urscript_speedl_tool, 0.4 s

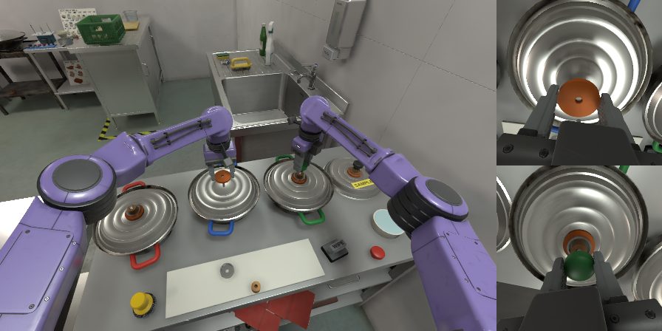R 187 515 534, 0 100 0, -77 0 -64, 38. L -87 525 496, 0 100 0, 98 0 20, 55. Base. Camera 683, 0 70 72, 100 0 0

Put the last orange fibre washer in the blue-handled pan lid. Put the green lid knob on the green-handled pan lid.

speedl(in_tool([-0.001, -0.001, 0.022, 0.00, 0.00, 0.10]), a=5) # right
rq_move(178) # right
speedl(in_tool([0.001, 0.000, 0.041, 0.00, 0.00, 0.00]), a=5) # left
rq_move(134) # left
set_base([0.000, 0.000, 0.000])
